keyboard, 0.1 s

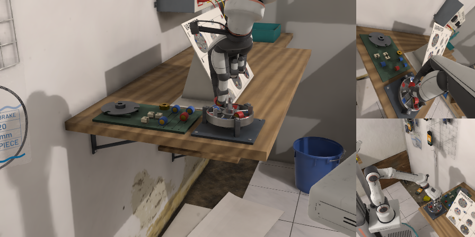R 109 369 1095, 1 100 0, -14 0 99, 2, tips 22 50 176, 23 84 178, 9 64 90, -15 61 79, -32 59 72. Base. Camera 473, 0 37 93, 100 1 0

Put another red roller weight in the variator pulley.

> f6 x2
